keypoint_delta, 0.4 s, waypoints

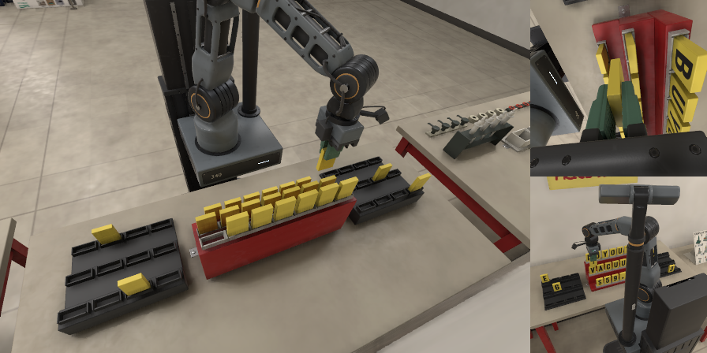R 185 424 456, 1 100 0, 39 0 -92, 11. Base. Camera 658, 5 76 65, 100 -6 0

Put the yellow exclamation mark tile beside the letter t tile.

R384462409502500490494500510
